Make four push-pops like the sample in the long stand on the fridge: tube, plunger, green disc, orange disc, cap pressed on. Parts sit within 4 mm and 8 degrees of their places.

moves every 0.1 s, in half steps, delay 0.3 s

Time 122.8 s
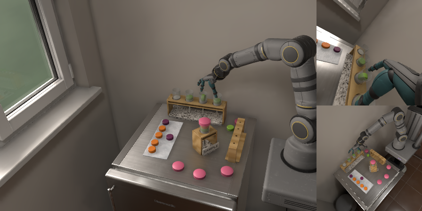C533 R545680545500600500443500582081t507494604i518583606m504620594e606601469

R492526509i500503499
R493532508
R497528505i500503499
R499524502
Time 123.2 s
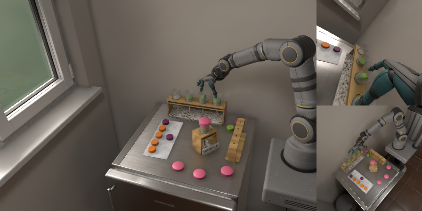C533 R545682546500600500443500582081t507495604i518583606m504620594e605601471

R500516500
R503508499i500503499
R505500499
R509494496
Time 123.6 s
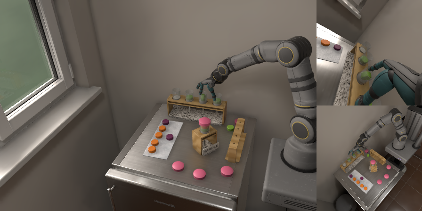C533 R544687546500600500443500582081t507495604i517584606m504620594e604602472

R509492496i500503499
R512494495
R515498495i500503499
R515502495i500503499
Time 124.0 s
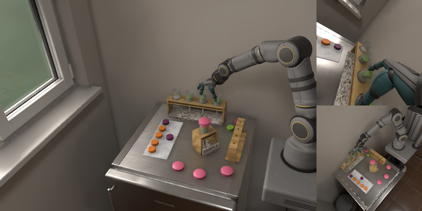C533 R545686546500600500443500582081t507495604i517585606m504620594e605602472

R513504494i500503499
R509506496i501503499
R505502499i501503499
R502490501i500502499
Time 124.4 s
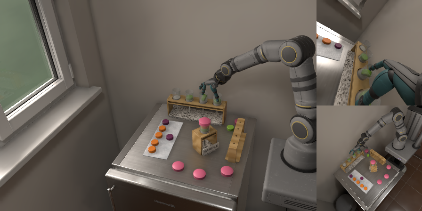C533 R548686545500600500443500582081t507495604i518587605m504620594e606601470

R497476501i500501500
R495458501
R495454501
R496466502i500499500
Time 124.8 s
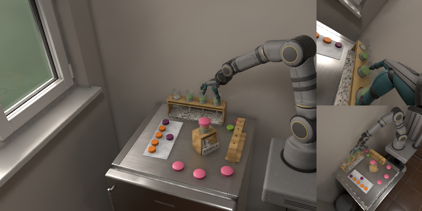C533 R549685544500600500443500582081t507495604i518588605m504620594e607601470

Ri500498501
Ri500497501
hold
Rt500499500i500499500
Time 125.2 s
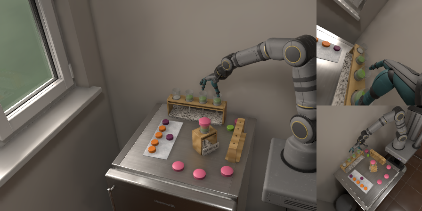C533 R548679545500600500443500582081t507495604i518588605m504620594e608600468

R509492493500504500500t506504501i500496500m500467512
R525474478500516500500t506510501i500491500m500460512
R547460456500528500500t505512500i500488500m500465507
R568462436500538500500t502510500i500489500
R579488428498542499500t500507500i500496500m500490500
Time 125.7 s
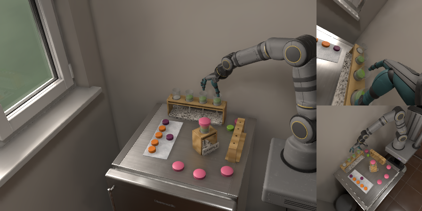C533 R549678544500600500445500584077t511498605i518581606m504594605e609599466

R577530432498546499500t499500500i500495500m500489500
R564572443499546497500t500501500m500495500
R545604459499546497500t500501500m500495500
R530618473499546497500m499500500
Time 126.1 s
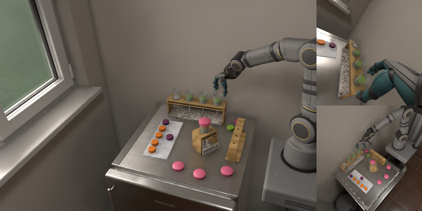C533 R561675532499600500466500594052t513509605i518571605m504574605e617596452

R519624483500546500500t500499500m500499500
R511618490500544500500t500501500i500498500m500499500
R506604494500538500500t500507500i500495500m500497500
R501578498500528500500t500500499i500499500m500499500e457524565
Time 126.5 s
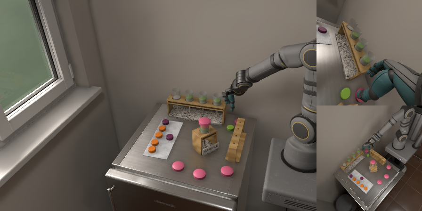C533 R568694526501600500493500600048t513509605i518569605m503571605e613597456

R500546500502516501500t500500499i500502500m500499500
Rt500498500
hold
hold
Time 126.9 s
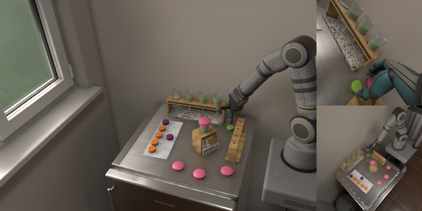C533 R569709525501600500511500599044t513511604i518567605m504569605e605600468

R501522503
R501544503498502499500
R501550503
R499538502
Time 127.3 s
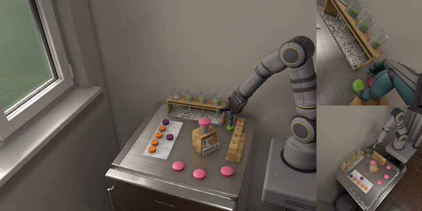C533 R569710525500600500512500599046t513510605i518568605m504569605e605601468

hold
R500508500
hold
hold
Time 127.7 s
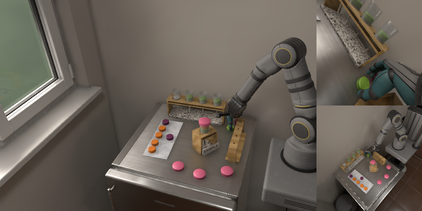C533 R569717526501600499513500599046t513510605i518568605m504569605e601604474

hold
R499502502t500505500i500495500m500495500
hold
Rt500505500i500495500m500495500
R499502502t500504500i500495500m500495500
Rt500504500i500494500m500495500
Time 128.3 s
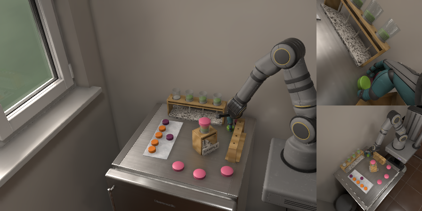C533 R569718526500600500513500599041t513512605i518566605m504566605e600604474

Rt500504500i500494500m500495500
Rt500500499i500494500m500497500
R500496500t500504499i500498499m500499499
R500474500t501510498i500496498m500498499
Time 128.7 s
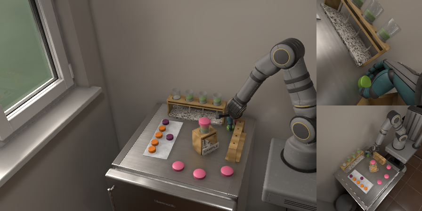C533 R569718526500600500513500599031t513516605i518560606m504561605e600604474

R500448500500498500500t501516497i499493498m500497499
R498410503500492500500
R494384506500486500500i499491498m500495498
R486368508500482500500
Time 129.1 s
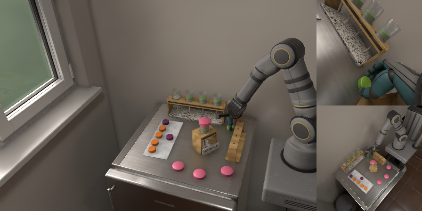C533 R569716526500600500513500599029t513517604i518559605m504560605e602603472

R479364511500482500500i500491498
R471368518500482500500m500495499
R461372526498482499500
R447380534498482499500
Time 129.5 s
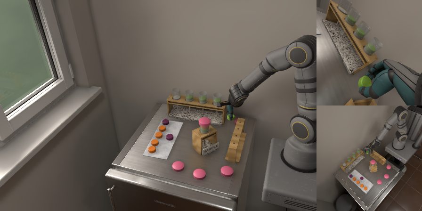C533 R568697527500600500505500600028t513518604i517558605m503559605e612597458

R433390542498480499500
R418406552500480500500
R406424561500480500500
R397448569500482500500
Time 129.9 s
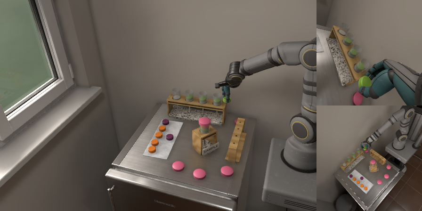C533 R561675531500600500495500600028t513518604i518558605m503560605e614596454

R390470572500482500500
R386494574502482501500
R385512576502482501500
R386528574502482501500e426576593
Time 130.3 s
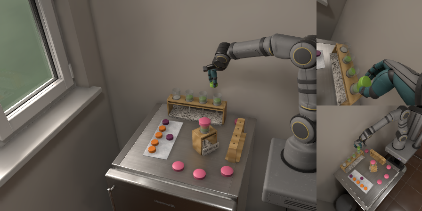C533 R545662541501600499484501599028t513518604i518558605m503560605e606600466

R390542572502482501500
R395556568502482501500
R402566563501482503500
R423568552502486501500
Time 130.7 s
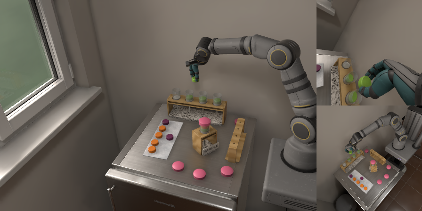C533 R526664554501600499473501596028t513518604i518558605m503559605e593612482

R445564537502488501500
R472544520
R488522509
hold
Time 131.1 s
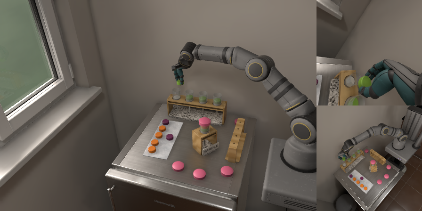C533 R510674564501600499464502593028t513518604i518558605m503559605e581631492

hold
hold
R497508501502494501500
R496516500502488501500
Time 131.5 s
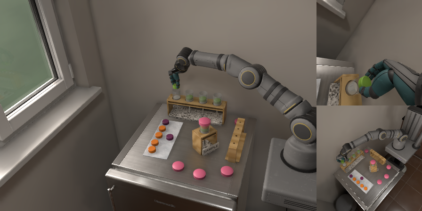C533 R508678566501600500462501592028t513518604i518558605m503559605e579634492

R496522500
R497522501
R500516500
hold
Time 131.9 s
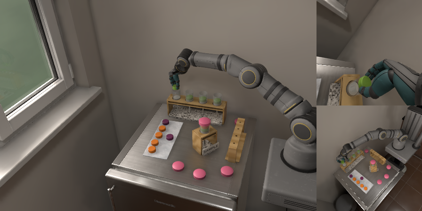C533 R507681566501600500457500590028t513518604i518558605m503559605e580634493

hold
hold
hold
R500500500t500507499i500496499m500498499
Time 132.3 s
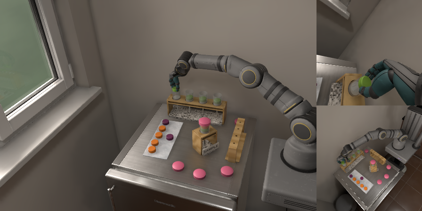C533 R507683566501600500457500590028t513518604i518558605m503559605e580634493

Rt500499500i500499500m500499500
Ri500501500m500501500
R500500500t500499500i500502500m500502500
Rt500499500i500503500m500503500
R498496499500498500500t500498500i500503500m500503500
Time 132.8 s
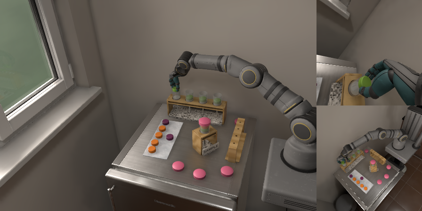C533 R507683566501600500457500590030t512516604i518559605m503560605e580634493

R495480492t500494500i500508500m500507500
R489466479500496500500
R471474450500494500500
R456498421500492500500
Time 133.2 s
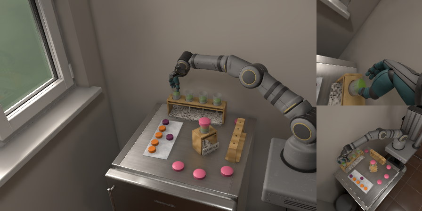C533 R507683566501600500457500590035t512515604i518562605m503563605e580634493

R444530402499490502500
R442552398499490502500
R444570402499488502500
R447580408500488500500
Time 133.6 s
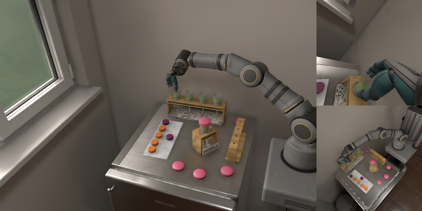C533 R501680557501600501453500588046t512510604i518568605m503569605e579629488

R454590417500490500500e472516481
R460596430500490500500
R469590449499492502500
R482578468499492502500
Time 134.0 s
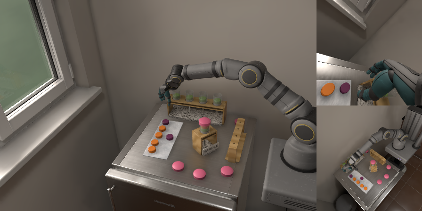C533 R492692540500600501447500585046t512510604i518568605m503569605e575628483

R493550484
hold
hold
hold
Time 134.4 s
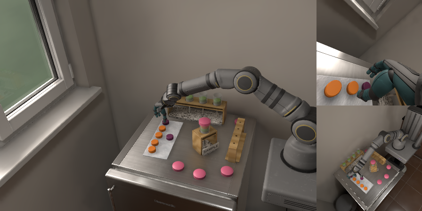C533 R486707532500600500444500583046t512510604i518568605m503569605e571633482

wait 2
R499522502500494500500
R500542500500490500500
R502550501500490500500
R502536501500494500500
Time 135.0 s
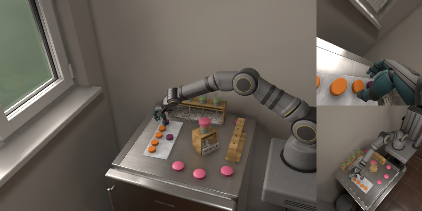C533 R486709531500600500443500582046t512510604i518568605m503569605e571633482

R502518501
hold
hold
R500500500
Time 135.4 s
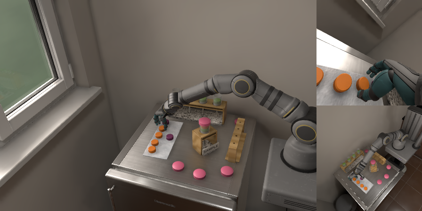C533 R486716531500600500439500579046t512510604i518568605m503569605e570636483

hold
Rt500504500i500497500m500497500
R502502501t500506500i500495500m500495500
Rt500506500
R502504501t500505500i500495500m500495500
Rt500504500i500495500m500495500
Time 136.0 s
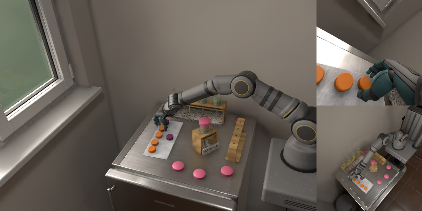C533 R486716531500600500439500579043t512512604i518567605m503567605e570637483

R500500500t500504500i500495500m500495500
Rt500501500i500495500m500495500
Rt500503499i500498499m500499499
R500496500t501509498i499496499m501499499
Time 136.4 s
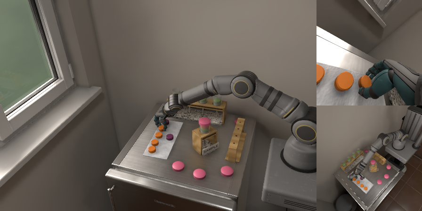C533 R487717531500600500439500579031t512517605i518561605m503561605e570637483

R500478500t501515497i499494498m501498499
R504452500i499492498m500496499
R519422504500506500500i500491498m500495498
R539402509500510500500
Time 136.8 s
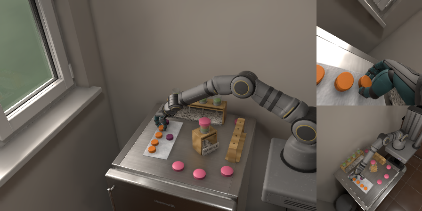C533 R486716531500600500439500579029t513518604i518560605m504561605e570636483

R563398516500512500500m500495499
R582404518498514499500t501513497
R598416523498514499500
R609426525499514497500
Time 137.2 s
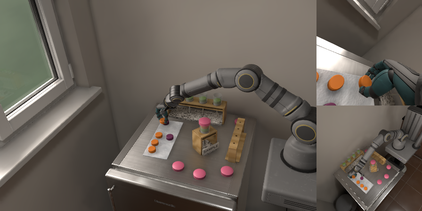C533 R492702532499600501442499582028t513519604i518559605m503560605e575626481

R615434526501514498500
R616440527501514498500
R619446526498514499500
R621454527498514499500
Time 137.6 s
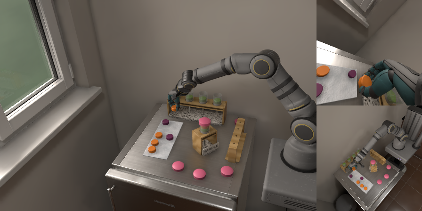C533 R509688536500600501449499586028t513519604i518559605m503560605e588612478

R624460529498514499500
R624464529500514500500
R624472529498514499500
R621482527498514499500
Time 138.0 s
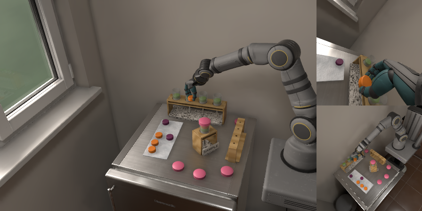C533 R530680540499600501456499590028t513519604i518559605m503560605e600604472

R602500523499512497500
R578512518501510498500
R542516511
hold
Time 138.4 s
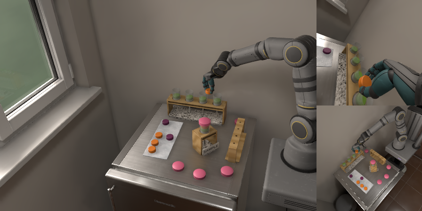C533 R551676545499600500464499593028t513519604i518559605m503560605e609599466

hold
R500500500
hold
R500502500
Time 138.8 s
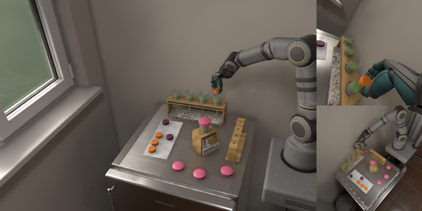C533 R556678546500600501466499594028t513519604i518559605m503560605e610599465

R498510499498500499500
R497520501
R497524501
R497522501
R500514500
R500506500
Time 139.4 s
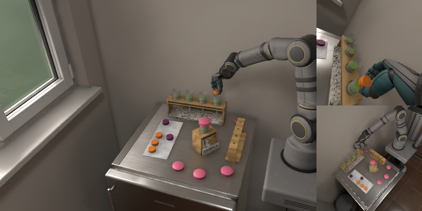C533 R556680546500600500466500594028t513519604i518559605m503560605e610599466

hold
hold
R499500502t501510498i499494499m501496499
R499502502t500503500i500498500m500499500
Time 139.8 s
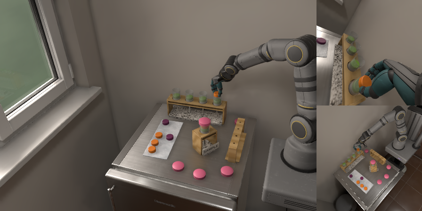C533 R556683546500600500466500594028t513519604i518559605m503560605e609600467

Rt500499500i500501500m500501500
Rt500499500i500501500m500501500
Rt500498500i500502500m500502500
R498498499t500498500i500502500m500503500
R489484496500498500500t500495500i500505500m500506500
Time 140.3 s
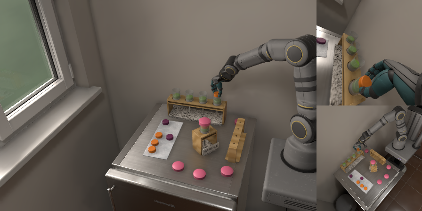C533 R556683546500600500466500594031t512517605i518561605m503561605e609600467

R473470491500496500500t500494500i500506500m500506500
R441468479500490500500
R408480467500486500500i500503500e484506511
R387498456500484500500
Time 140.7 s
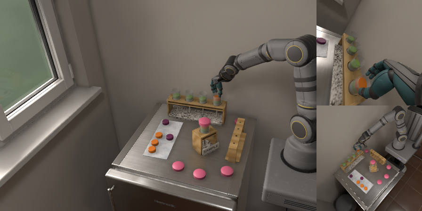C533 R555682546500600500466500594039t512514605i518564605m503566606e609599466

R380512455500484500500
R379522454500482500500
R379528457500482500500
R380534455499482502500
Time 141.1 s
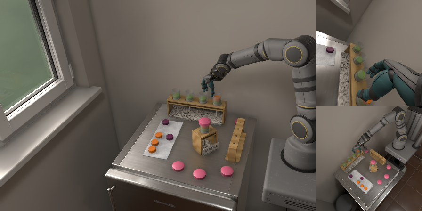C533 R540679540500600500458500591045t512510605i518568605m503569606e605601469

R382538456499482502500
R384544457499482502500
R386548458502482501500
R388554457502482501500
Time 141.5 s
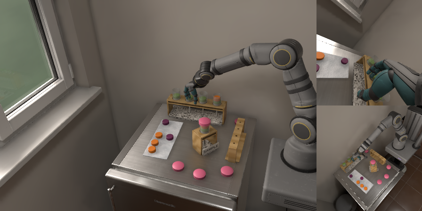C533 R519684533501600500449501586046t512510605i518568605m503569606e594607474

R390558458502482501500
R398566461499482502500
R406572466499482502500
R430574473499484502500
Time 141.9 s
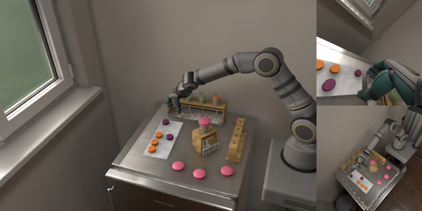C533 R499692525501600500440501580046t512510605i518568605m503569606e582616477

R455566482501488503500
R479544492
R492522498
hold
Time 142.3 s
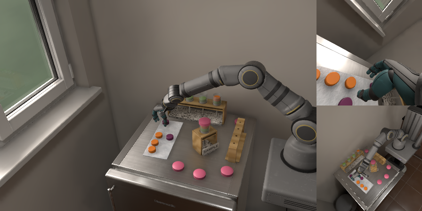C533 R484704519501600499433501574046t512510605i518568605m503569606e572628479

hold
hold
R501498503
hold
